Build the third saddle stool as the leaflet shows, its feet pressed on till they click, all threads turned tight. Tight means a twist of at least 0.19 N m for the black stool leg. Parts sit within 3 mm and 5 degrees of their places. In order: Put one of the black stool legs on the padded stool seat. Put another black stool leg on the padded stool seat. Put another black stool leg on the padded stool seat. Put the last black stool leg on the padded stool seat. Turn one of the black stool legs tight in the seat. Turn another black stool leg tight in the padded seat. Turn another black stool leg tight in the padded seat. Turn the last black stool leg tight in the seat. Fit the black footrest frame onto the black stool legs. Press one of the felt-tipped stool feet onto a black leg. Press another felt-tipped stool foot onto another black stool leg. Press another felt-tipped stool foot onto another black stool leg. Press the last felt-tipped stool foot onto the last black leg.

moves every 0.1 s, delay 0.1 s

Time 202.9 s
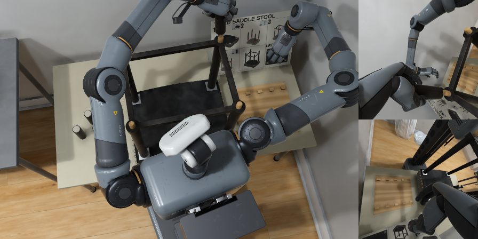C570 R608794435513593536446537424053t517512623i527581624m506581624r484582621e624721357 L538729427518592536403509524029t518475623i526431625m506428625r486435621e455697349

L502505499
L500502499
hold
L501500500
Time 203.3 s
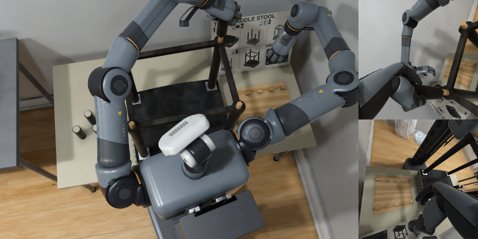C570 R607794435513593536446537424053t517512623i527581624m506581624r484582621e624721357 L540732426513591539404503526029t518475623i526431625m506428625r486435621e457697349

hold
hold
L499500499
hold
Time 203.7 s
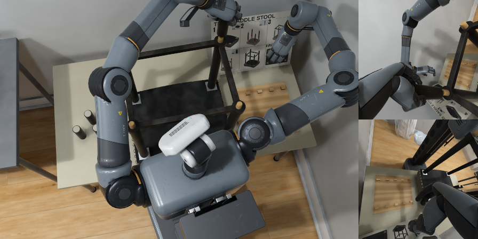C570 R607794435513593536446537424053t517512623i527581624m506581624r484582621e624721357 L541733426513591539404503526029t518475623i526431625m506428625r486435621e457697349

hold
L501502498500500501500t502474492i499515496m500512496
L501506497500500503500t503468488i499519494m500514495
L501507497t503467487
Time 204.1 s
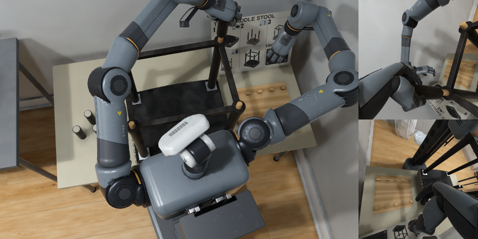C570 R607794435513593536446537424053t517512623i527581624m506581624r484582621e624721357 L541733426512591539404502526028t517475623i526431624m506428625r486435621e457697349

L501507498t504466487i498520494m500515495r500501500
L500507499m500516495
L500508500
L500510500
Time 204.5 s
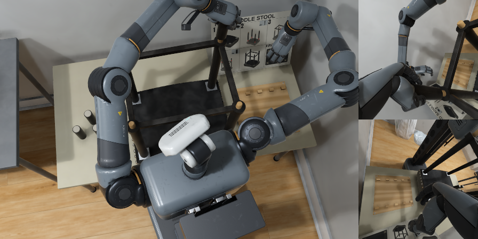C570 R607794435513593536446537424053t517512623i527581624m506581624r484582621e624721357 L541736425511592539404501526028t516474623i525432625m506428625r486436621e457697349

L500512499
L499512500
L499512500
L500512500
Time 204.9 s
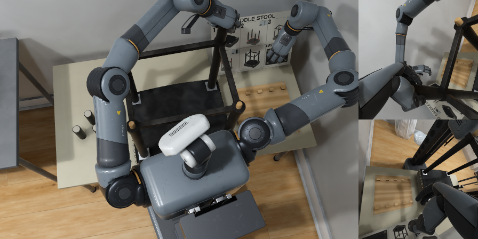C570 R607794435513593536446537424053t517512623i527581624m506581624r484582621e624721357 L541741425511592539404501526028t516474623i525432625m506428625r486436621e456698350

L500511500
L499514500500500501500
L500517501t506466487r500505499
L500516502t506465486m500514496
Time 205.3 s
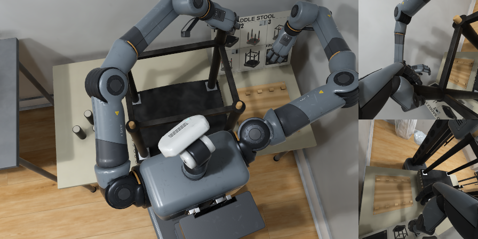C570 R607794434513592536446537424053t517512623i527581624m506581624r484582621e624721357 L541744425512591540403501526028t515474623i525432625m506428625r486436621e454699350

hold
hold
L500508501499500501500t504473491i499515496m500511497r500503499
L500502500500500500500t501491498i500505499m500504499r500501500
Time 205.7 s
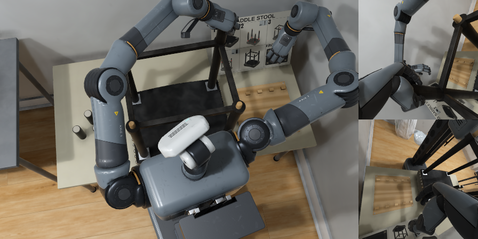C570 R607794434513592536446537424053t517512623i527581624m506581624r484582621e624721357 L541744425512591540403501526028t514474623i525432624m506428625r486437621e454699350

L500501500t500501500i500499500m500499500r500499500
L500498500t500501500i500499500
L500484500t500501500i500498500m500498500r500498500
L499467499t500501500i500498500m500498500r500497500
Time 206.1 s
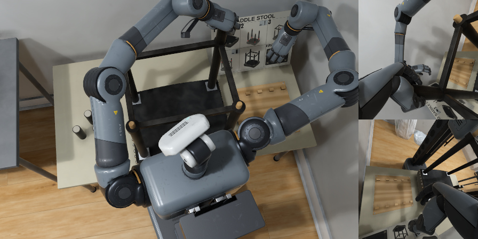C570 R607794435513593535446537424053t517512623i527581624m506581624r484582621e624721357 L541743425512591540403502525032t514477623i526431625m506426625r486436621e454698350

L490452496501500498500t500506500i501495500m500495500r499493500
L478446493502499496500t501512500i501489500m500491500r499486500
L462452489503498493500t502510500m500493499r499486500e465481479
L448464485504498491500m500497499e448485473
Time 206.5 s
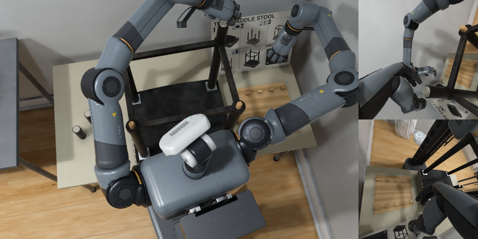C570 R608794435513593535446537424053t517512623i527581624m506581624r484582621e624721356 L535722423515589542403505525048t515485623i526422625m506419625r485425621e447691343

L440476482504498490500t501501500m500501500
L437485481503497491500
L436495481502496492500m500501500
L436501481502496493500
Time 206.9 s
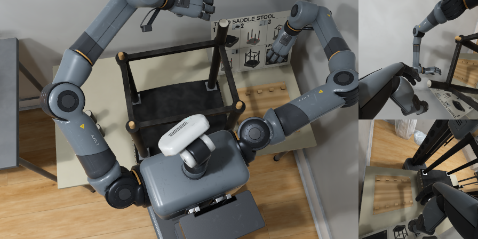C570 R607794435513593535446537424053t517512623i527581624m506581624r484582621e624721357 L513713417525585547404516522053t516488623i527419625m506418625r484419621e427690333

L436508481502495495500
L437513480501494496500e460516458
L439519480499494497500e467516457
L441524481499494498500
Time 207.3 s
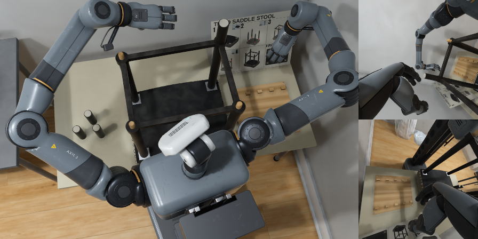C570 R607794435513593535446537424053t517512623i527581624m506581624r484582621e624721357 L485715409528580553404524515053t516488623i527418625m506419625r484419621e406696315

L443529482498493499500
L445533482497493500500
L448536482496493500500
L451540483496492501500
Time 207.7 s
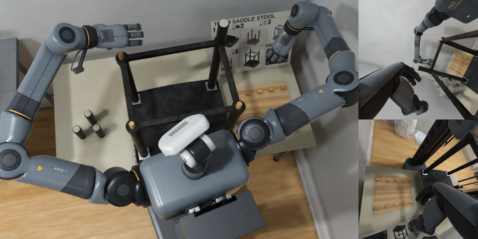C570 R607794435513593535446537424053t517512623i527581624m506581624r484582621e624721357 L460727401525581554404527505053t516488623i527418625m506419625r484419621e395705298

L454544484495492503500
L457546484494492503500
L461549484494492504500
L464551485494492504500
